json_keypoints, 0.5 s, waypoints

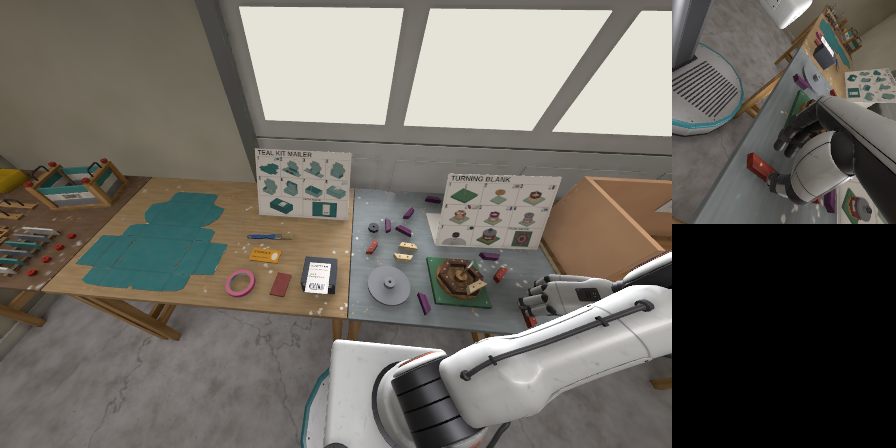R 339 -456 70, 21 -5 -98, 4 100 -4, 36, tips 22 38 177, 34 95 178, 9 95 178, -14 57 94, -30 56 84. Base. Camera 18 161 799, 65 6 -76, 9 -100 0
{"arm": {"points": [313.7, -449.9, 187.3, 338.4, -483.8, 71.4, 340.5, -428.1, 69.0], "thumb": [21.5, 37.9, 176.5], "index": [33.9, 94.9, 178.4], "middle": [9.1, 95.2, 177.9], "ring": [-13.9, 57.0, 93.8], "little": [-30.4, 55.6, 84.5]}, "base": [0.0, 0.0, 0.000]}

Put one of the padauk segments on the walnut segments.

{"arm": {"points": [308.3, -461.0, 161.4, 332.9, -492.4, 45.3, 335.3, -440.1, 43.5], "thumb": [21.6, 39.8, 176.0], "index": [33.9, 92.9, 177.9], "middle": [9.1, 94.2, 177.4], "ring": [-14.0, 56.9, 93.2], "little": [-29.7, 55.7, 84.2]}}
